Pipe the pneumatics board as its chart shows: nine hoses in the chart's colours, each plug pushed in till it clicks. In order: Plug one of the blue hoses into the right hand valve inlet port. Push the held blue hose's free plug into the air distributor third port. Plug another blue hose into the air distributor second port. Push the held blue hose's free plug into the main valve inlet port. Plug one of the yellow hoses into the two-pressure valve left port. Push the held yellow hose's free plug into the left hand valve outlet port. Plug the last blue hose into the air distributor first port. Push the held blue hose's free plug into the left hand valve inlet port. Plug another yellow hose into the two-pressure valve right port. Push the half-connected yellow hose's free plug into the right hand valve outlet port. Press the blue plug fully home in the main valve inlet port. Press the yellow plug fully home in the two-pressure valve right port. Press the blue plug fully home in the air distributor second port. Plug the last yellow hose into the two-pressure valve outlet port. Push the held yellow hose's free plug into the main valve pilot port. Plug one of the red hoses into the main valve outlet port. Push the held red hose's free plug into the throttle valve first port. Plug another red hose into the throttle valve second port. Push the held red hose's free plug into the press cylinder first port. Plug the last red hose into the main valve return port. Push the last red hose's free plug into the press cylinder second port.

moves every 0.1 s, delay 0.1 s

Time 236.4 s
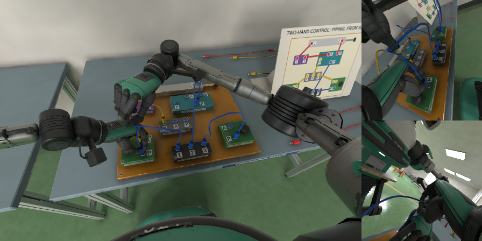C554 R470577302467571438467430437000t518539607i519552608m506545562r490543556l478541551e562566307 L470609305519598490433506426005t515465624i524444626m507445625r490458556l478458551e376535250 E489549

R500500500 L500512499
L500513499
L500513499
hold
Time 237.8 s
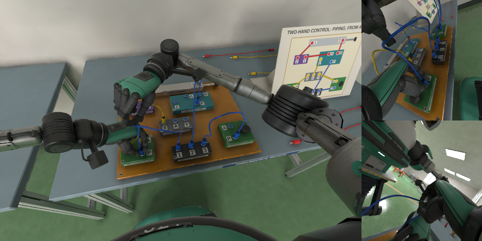C554 R470577302467571438467430437000t518539607i519552608m506545562r490543556l478541551e562565307 L470612305519598490434506425005t514465624i524444626m507445625r490458556l478458551e377535251 E489549

Rt499490501i498513500m500499507r500498505l501498506 Lt501501499i499494500m500493500r500502506l501501503
Rt499483499i498517499m500500507r500496507l501498505 Lt501509500i500489500m500487500r500502505l501502507
Rt499482501i498518500m500499509r500498507 Lt501511501i500488500m500486501r500502508l500501505
Ri499512500m500500506l500500502 Lt501510501r500500507
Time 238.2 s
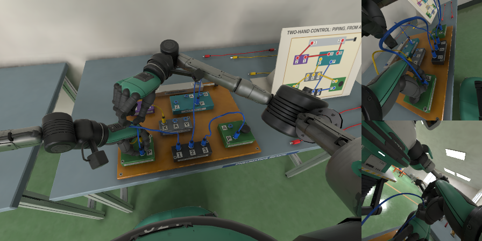C554 R470577302467571438467430437013t517528607i517566608m506544569r490540562l479539556e562566307 L470612305519598490433506426017t515469624i524437626m507437625r490460561l479460556e377535251 E489549

Rt500495500i499506500m500499504r500501503 L500501500t500504500r499500506l500500502
Rr500500502l500500502 Lr499499504
hold
Rl500500502 Ll500500501
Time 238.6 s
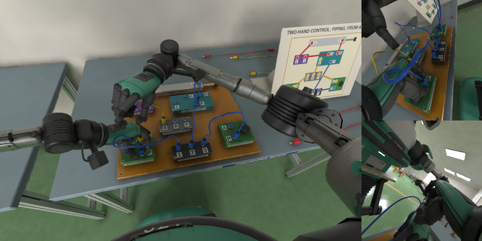C554 R470577302467571438467430437024t517520607i516574608m506543574r490540566l478539558e562566307 L470612305519598490434506426030t515475624i524431626m506431626r490460567l479461558e377535251 E489549

R501500500
L501499500
R501498501 L499496501r500499500
R501496502 L496492503
R502493503l501500500e501494502 L488487501r501500499
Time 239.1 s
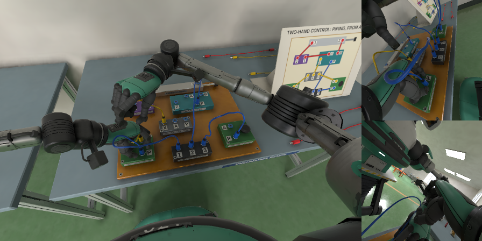C554 R470577302467571438467430437024t517520607i516574608m506543574r490540566l478539559e562566307 L470611305519598490434506425030t515475624i524431626m506431626r490460568l478461559e377535251 E489549

R503490504e502492503 L478485497
R503487505 L468484493
R502485504 L462485489r500500499
R501482503 L463482488m500502499
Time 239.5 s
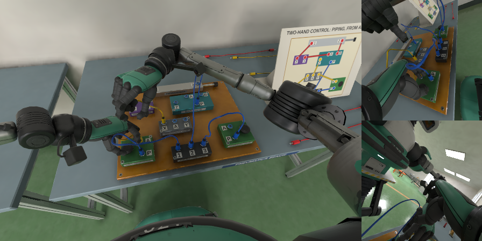C554 R471573304467571438467430437024t517520607i516574608m506543574r490540566l479539559e562563308 L461606304519598490434506426030t515475624i524431626m506430626r491460567l478461559e373532241 E489549

R501480502 L468477488
R501480501 L479468490
R501479500 L488460492
R501480500 L493456493
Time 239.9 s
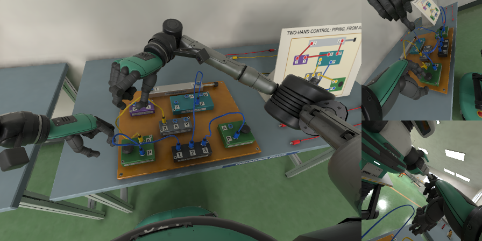C554 R472565305468571438467430437024t517520607i516574608m506543574r490540566l479539559e563561310 L447595300519598491434506425029t515475624i524431626m506431625r490459567l478461559e371532222 E489549

R501484500e501492503 L494457494
R500489500e501493503 L496466495
R500493500 L498476496
R500497500 L499488498
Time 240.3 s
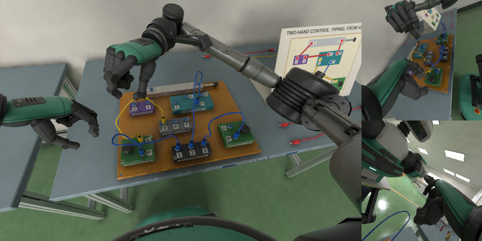C554 R472558305467571438467430437024t517520607i516574608m506543574r490540566l479539559e562557311 L444578297519598491434506425029t515475624i524431626m506431625r490459567l478461559e371532215 E489549

hold
hold
hold
Lt500501500i500499500
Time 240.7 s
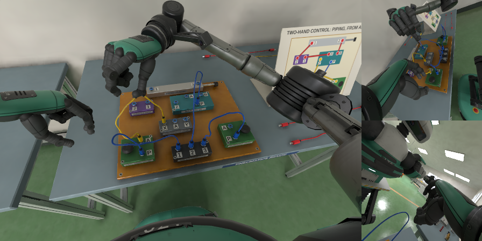C554 R472557305467571438467430437024t517520607i516574608m506543574r490540566l479539559e562557311 L444575297519598490434505426029t515475624i524431626m506431625r490459567l478461559e371531214 E489549

Lt500509502i499490502m499507496
Lt500521502i497476502m499521478
Lt500528500i495470499m499523462
Lt500528497i495475496m498515461
Lm500506472
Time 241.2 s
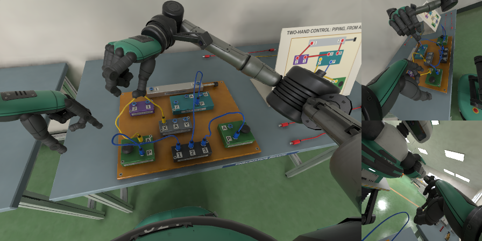C554 R472557305467571438467430437024t517520607i516574608m506543574r490540566l479539559e562557311 L444575297519598490434505425054t515499626i521405627m504454595r490459567l478461559e371531214 E489549

Lm501502490
Li497498499m501501494
L500499500m501500497
Rt500499501i500501502m500500501
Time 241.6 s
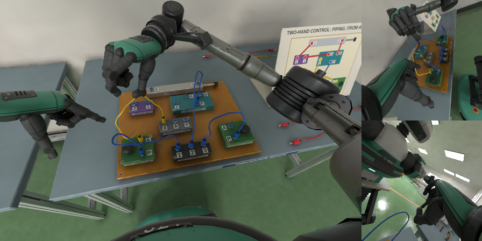C554 R472557305467571438467430437024t517520607i516574608m506543574r490540566l479539559e562557311 L444575297519598490434505425071t515512623i517395624m506457576r490459567l478461559e371531214 E489549

Rt500495508i500508510m499501511
Rt501485516i503519517m498511532
Rt499475515i503526513m499539546
Rt498475508i505521505m501559537
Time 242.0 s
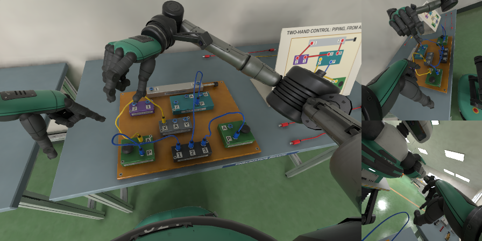C554 R472557305467571438467430437043t517510619i517589623m505547597r490540566l479539559e562557311 L444575297519598490434505425071t515512623i516395624m506456575r490459567l478461559e371531214 E489549

Rt499484501i506511500m502545518
Rt499494499m502525502
Rt500497499m500511500
Rm500507500
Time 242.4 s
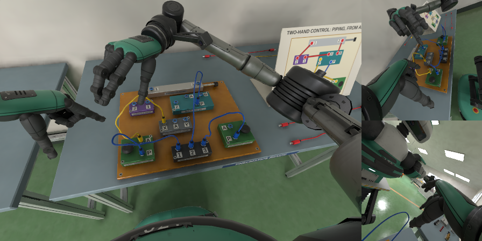C554 R472557305467571438467430437096t516490623i524605624m506601625r490540566l479539559e562557311 L444575297519598490434505425071t515512623i516395624m506456575r490459567l478461559e371531214 E489549

Rt500498500
Rt500507501i500494501m500497500 Lt500498501i500502501
R506499502499503499500t500514501i500489501m500491500 Lt500493501i499507501
R513498505499507497500t500516501i500485501m500487500e518504495 Lt500489501i499511501
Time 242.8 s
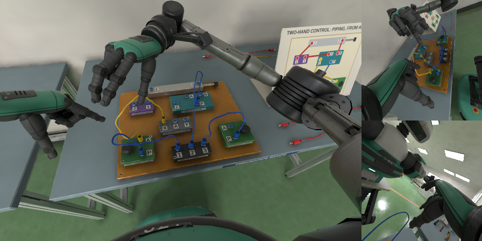C554 R472557305467571438467430437096t515492624i524602625m506604625r490540566l479539559e562557311 L444575297519598490434505425070t515511623i516396624m506456575r490459567l478461559e371531214 E489549

R521496509499512496500t500513500i500488500m500488500e528507491 Lt500486501i500512500
R528495511499516495500t499513500i500488500m500488500e538504488 Li500513492
R531496512499518494500t500513500i500489500m500488500 Lt500495499i500513486
R530495512499517494500t500513500i500488500m500488500 Lt500499497i501512484
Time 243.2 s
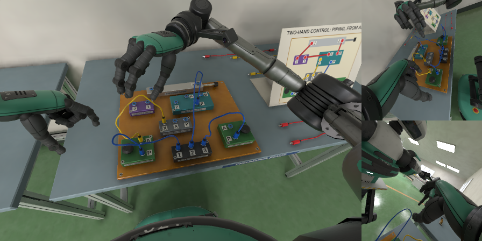C554 R482556309460573444450432446062t515510624i524585625m506588625r490540566l479539559e574559307 L444575297519598490434506425045t515496626i515414621m506456575r490459567l478461559e371531214 E489549

R530495513499517494500t500511500i500488500m500488500 Lt500496493i501510490
R530495513499518494500t500508500i500495500m500488500 Lt501490486i502510496
R529495512498518494500t500501500i500494500m500495500 Lt500489484i501509499
R529495512498517494500t500502500i500497500m500495500e535484478 Lt501490488i502511500
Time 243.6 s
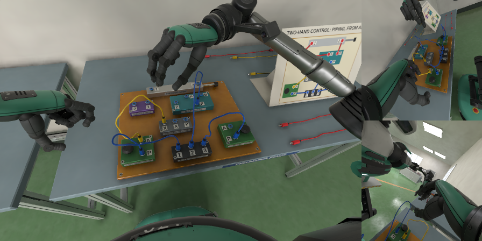C554 R495554316453576455431437464036t515523624i524573626m506573625r490540566l479539559e592556300 L444575297519598490434506425031t516488615i517428608m506456575r490459567l478461559e371531214 E489549

R530495512499517494500i500497500m500499500 Lt501491494i501505500
R530495512499517493500t499500500 Lt501491498i500505500
R529496512499517493500t500501500i500498500m500499500 Lt501489499
R529495512499518494500i499500500 Li500502500
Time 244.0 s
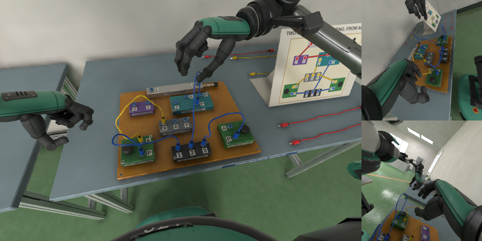C554 R507553322451580467419444485033t515523624i524570626m506571625r490540566l479539559e607549289 L444575297519598490434506425015t517477607i518436608m506456574r490459567l478461559e371531214 E489549

R529495512499518494500i500501500 Lt500498500i500502499
R529495512499517494500i500501500 Lt500501499i501504498m500500499r500500498l501500499
R529495512499517494500 Lt501500500i500501500m499500500r500500499l501500500
R529495512499517494500 Lt500499500m499500500
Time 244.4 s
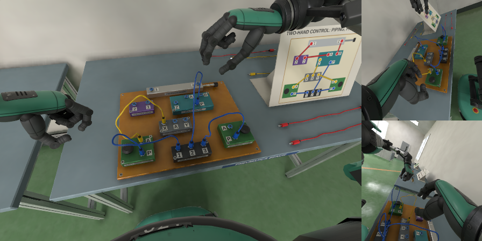C554 R520551327451585479413452509032t515524624i524570626m506570625r490540566l479539559e617541278 L444575297519598490434506425009t517472606i518439607m506457574r490459566l479461559e371531214 E489549

R528496512499517494500 Lt500496499i500503499m500500499r500500499l500500499
R528495513499518494500 Lt500497500i500499500m501500500r500500501l500500501
R528495512499518494500
R528495512499518493500 Lm500500501
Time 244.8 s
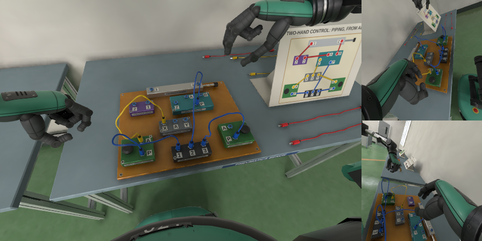C554 R533549333455589490415460533032t515524624i524570626m506570625r490540566l479539559e622531266 L444575297519598490434505425006t518469606i518439607m506457573r490460566l479461559e371531214 E489549

R528495512499517493500
R528495512499517494500e504489480
R528495512499518494500
R527496512499517494500
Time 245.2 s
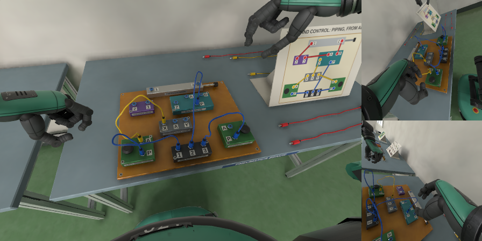C554 R546548339462593500423469556032t515524624i524570626m506570625r490540566l479539559e624524257 L444575297519598490434505426006t518468606i518438608m506457574r490460566l479461560e371531214 E489549

R523497510499514495500
R516497507499510496500
R509498504500506497500
hold
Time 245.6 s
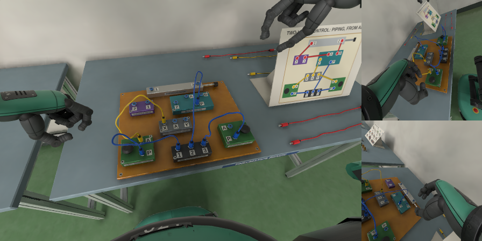C554 R555546343469595505433475570032t515524624i524570626m506570625r490540566l479539559e625521252 L444575297519598490434505426006t518468606i518438608m506457574r490460566l479461560e371531214 E489549

hold
hold
L499500501500499500500
L494502505499496500500
L483506513497490500500
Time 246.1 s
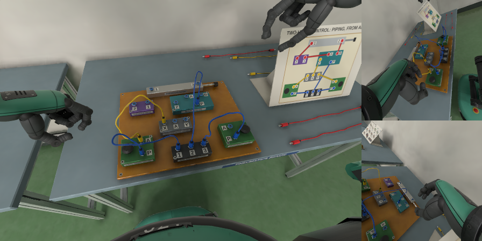C554 R555546344470595506434475571032t515524624i524570626m506570625r490540566l479539559e625520251 L444575297519598490434505425006t518468606i518438608m506457574r490460566l479461560e371531214 E489549

L469511523495483500500
L454517531494476501500
L439523534492470501500
L424529534491464502500
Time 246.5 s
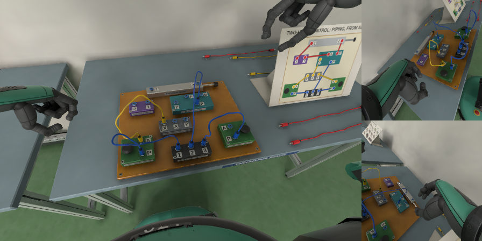C554 R555546344470595506434475571032t515524624i524570626m506570625r490540566l479539559e625520251 L428581308522597488459498409006t518468606i518438608m506457574r490460566l479461560e371531215 E489549

L411533530492459504500
L400536522493456505500
L392537511493455506500
L388536499494456508500
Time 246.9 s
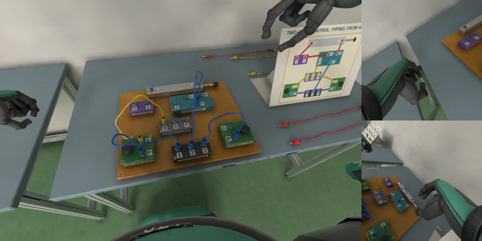C554 R555546344470595506434475571032t515524624i524570626m506570625r490540566l479539559e625520251 L388596320525596490520485403006t518468606i518438608m506457574r490460566l479461560e371532217 E489549

L390532488496458510500
L396526478498460512500
L405518471499464513500e499500502
L418511469499470512500e499499504
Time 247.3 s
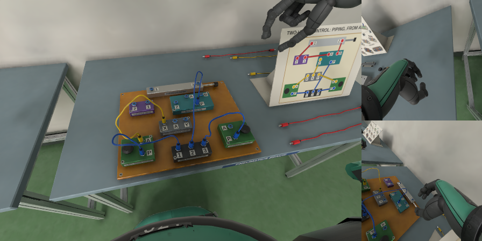C554 R555546344470595506434475571032t515524624i524570626m506570625r490540566l479539559e625520251 L342609315515599497574487434006t518468606i518438608m506457574r490460566l479461560e371533219 E489549

L435506471500477511500e499500504
L452504476500483509500e499501502
L470501484500489507500e499501501
L486499493500495504500e499500501
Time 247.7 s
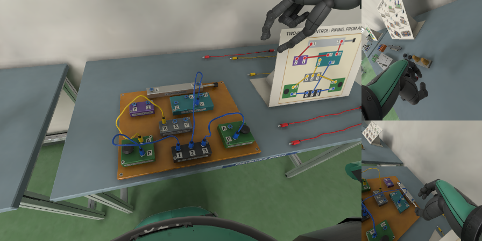C554 R555547344470595506434475570032t515524624i524570626m506570625r490540566l479539559e625520251 L315612304502600500592498460006t518468606i518438608m506457574r490460566l479461560e371533221 E489549

hold
hold
hold
hold
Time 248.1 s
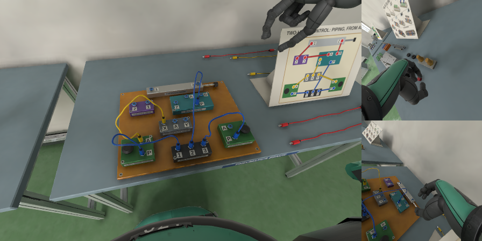C554 R555546344470595506434475571032t515524624i524570626m506570625r490540566l479539559e625520251 L313611303500600500593500462006t518468606i518438608m506457574r490460566l479461560e371533221 E489549

R500496500 L500496500
R500488499e500491499 L500488500e501494498
R500480499e501485500 L500479500e501488497
R500476499e501484501 L500475499e501485497
R500482499e501487501 L500482499e502486499
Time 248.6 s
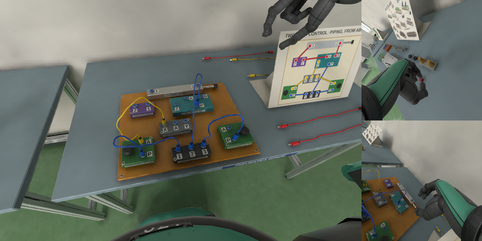C553 R555544344470595506434475571032t515524624i524570626m506570625r490540566l479539559e625520252 L313609304500600500593500462006t518468606i518438608m506457574r490460566l479461560e371534220 E489549

R501486500e501487500 L500485500e501488500
R500487501e501486500 L500487501e501490500
R499491501e501486501 L499490500e501492500
R499496501e501488500 Le502498501
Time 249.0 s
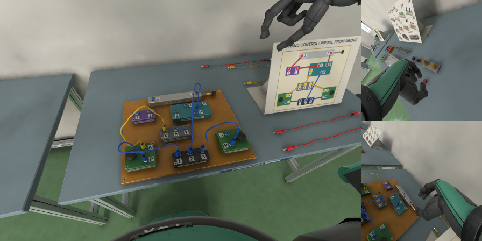C552 R554545347470595506434475571032t515524624i524570626m506570625r490540566l479539559e624521255 L313609306500600500593500462006t518468606i518438608m506457574r490460566l479461560e371536222 E489549

hold
L500503499
hold
hold
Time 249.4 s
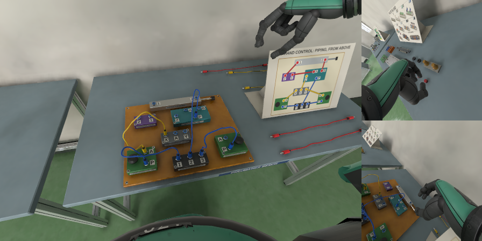C551 R554549348470595506434475571032t515524624i524570626m506570625r490540566l479539559e624523257 L312614307501600500593499462006t518468606i518438608m506457574r490460566l479461560e371540224 E489549

B500499499
B502494492
R501499500 B505486480
B507476467
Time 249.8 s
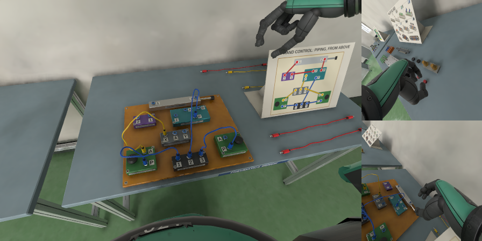C551 R554548348470595506434475570032t515524624i524570626m506570625r490540566l479539559e625523257 L313614308501600500593499462006t518468606i518438608m506457574r490460566l479461560e372540224 E489549

B510467456
B512459446
B514453437
B515448430
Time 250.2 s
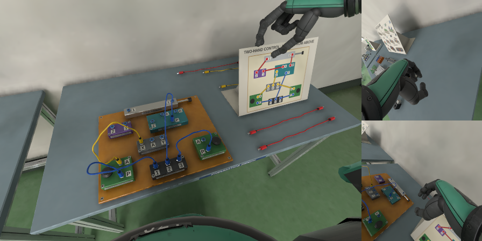C551 R554548348470595506434475571032t515524624i524570626m506570625r490540566l479539559e625523256 L313613307501600500593499462006t518468606i518438608m506457574r490460566l479461560e372540224 E489549

B515445426
B515444425
B515445426
B514448429
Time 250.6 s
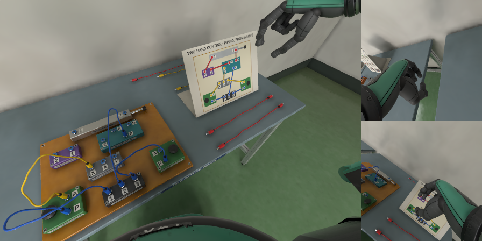C551 R554548348470595506434475571032t515524624i524570626m506570625r490540566l479539559e625523256 L312613307501600500593499462006t518468606i518438608m506457574r490460566l479461560e371540223 E489549

B513453435
B512459444
B510466455
B508475466
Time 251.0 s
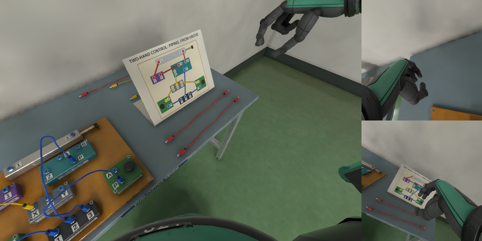C551 R554548348470595506434475571032t515524624i524570626m506570625r490540566l479539559e623523256 L312613307500600500593500462006t518468606i518438608m506457574r490460566l479461560e370540223 E489549

B505485479
B503494491
hold
B501500499
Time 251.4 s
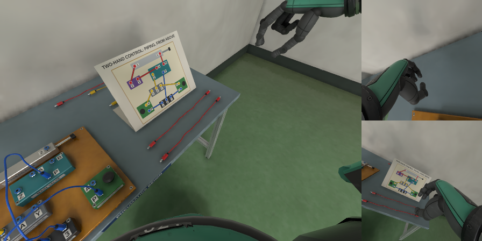C551 R554548348470595506434475571031t515524624i524570626m506570625r490540566l479539559e623523256 L312612307500600500593500462006t518468606i518438608m506457574r490460566l479461560e370540223 E489549

L499501499500500500500 B502499497
L502498501 B504498496
L503498502 B505497495
B506497493
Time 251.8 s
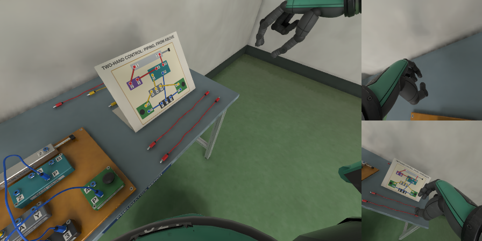C551 R554548348470595506434475570031t515524624i524570626m506570625r490540566l479539559e625523257 L312613307500600500593500462006t518468606i518438608m506457574r490460566l479461560e371540224 E489549

B507497492
B507497491
B507497490
B508496489
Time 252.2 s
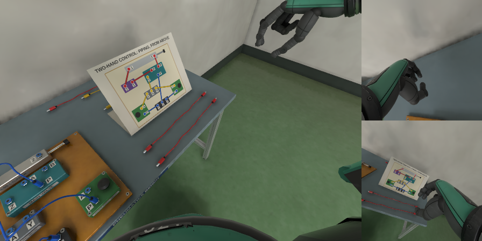C551 R554548348470595506434475571031t515524624i524570626m506570625r490540566l479539559e625523256 L312613307500600500593500462006t518468606i518438608m506457574r490460566l479461560e371540224 E489549

B509495489
B510495488
B510496488
B509496488
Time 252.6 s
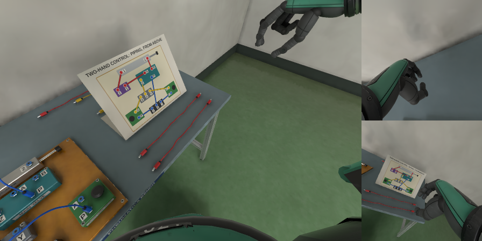C551 R554548348470595506434475571031t515524624i524570626m506570625r490540566l479539559e624523257 L312613307500600500593500462006t518468606i518438608m506457574r490460566l479461560e371540224 E489549

B509495488
B509495488
B509496489
B508496490
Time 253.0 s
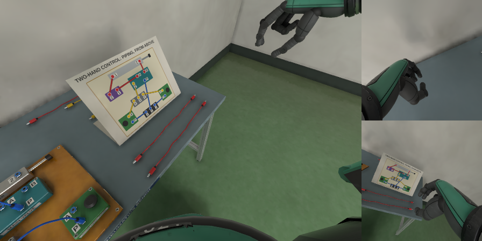C551 R554548348470595506434475570031t515524624i524570626m506570625r490540566l479539559e624523257 L312613307500600500593500462006t518468606i518438608m506457574r490460566l479461560e371540224 E489549

B508496490
B507497491
B507497492
B506497493
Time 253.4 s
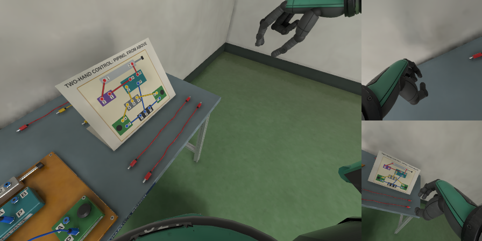C551 R554548348470595506434475571031t515524624i524570626m506570625r490540566l479539559e624523256 L312613307500600500593500462006t518468606i518438608m506457574r490460566l479461560e371540224 E489549

B505498494
B503498495
B502498497
B502499498
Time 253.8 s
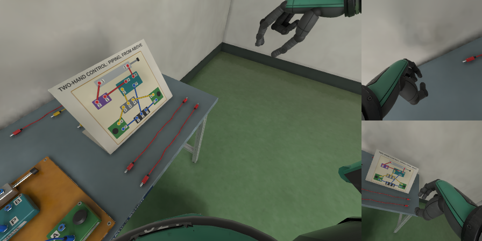C551 R554548348470595506434475571031t515524624i524570626m506570625r490540566l479539559e624523256 L312613307500600500593500462006t518468606i518438608m506457574r490460566l479461560e371540223 E489549

hold
hold
hold
hold
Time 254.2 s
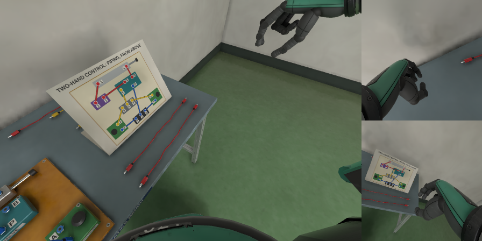C551 R554548348470595506434475571031t515524624i524570626m506570625r490540566l479539559e624523256 L312613307500600500593500462006t518468606i518438608m506457574r490460566l479461560e371540224 E489549

hold
hold
hold
hold
hold
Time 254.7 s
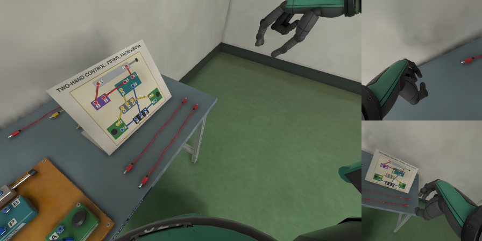C551 R554548348470595506434475571031t515524624i524570626m506570625r490540566l479539559e624523256 L312613307500600500593500462006t518468606i518438608m506457574r490460566l479461560e371540224 E489549

hold
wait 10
B503495493
B509485477
B516473460
